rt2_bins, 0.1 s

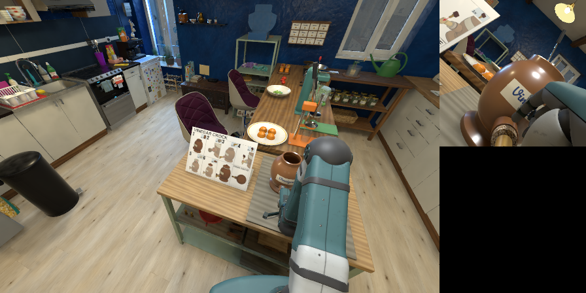R 521 -142 961, 51 -17 -85, 80 -28 53, 47, tips 15 4 124, 15 89 125, 6 43 74. Base. Camera 25 173 1724, 76 0 -65, 0 -100 0

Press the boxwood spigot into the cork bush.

0 128 126 130 132 139 127 129 128 128 128 128 128 128 128 128 128 128 128 128
